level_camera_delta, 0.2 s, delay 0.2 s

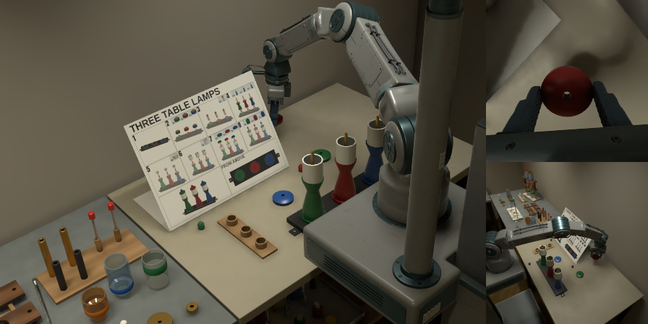R 17 1032 1702, -11 99 0, 2 0 100, 58. Base. Camera 1899, -4 57 82, 100 7 0

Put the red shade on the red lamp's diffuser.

R501498499500500501490 B428500500
